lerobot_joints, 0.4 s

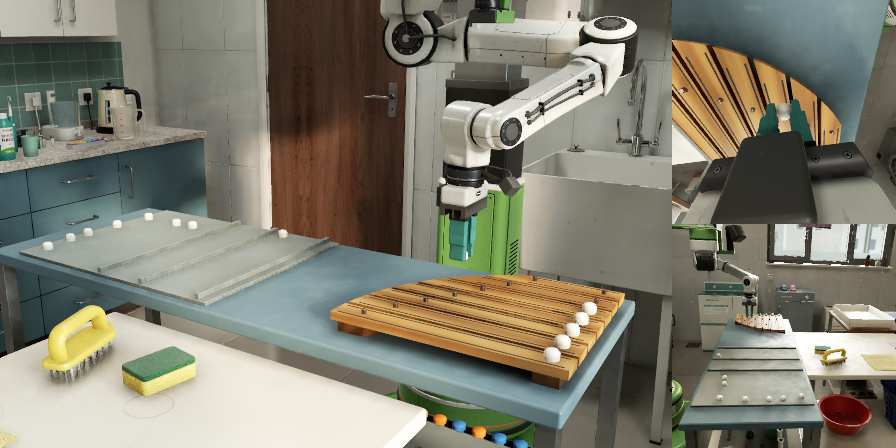R joints -102 90 114 124 -76 -70 66, 553 215 92, 0 0 -100, -100 0 0, 21. Torso joints 501. Base. Camera 1676 675 470, -81 -52 -27, -54 84 0
{"j1.pos": -101.9, "j2.pos": 90.1, "j3.pos": 114.4, "j4.pos": 124.2, "j5.pos": -76.0, "j6.pos": -70.0, "j7.pos": 65.5, "grip.pos": 22, "t1.pos": 501.3, "forward.pos": 0.0, "left.pos": 0.0, "turn_left.pos": 0.0}

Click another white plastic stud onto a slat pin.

{"j1.pos": -109.4, "j2.pos": 91.9, "j3.pos": 114.4, "j4.pos": 111.4, "j5.pos": -82.6, "j6.pos": -66.6, "j7.pos": 87.1, "grip.pos": 0, "t1.pos": 503.4, "forward.pos": 0.0, "left.pos": 0.0, "turn_left.pos": 0.0}
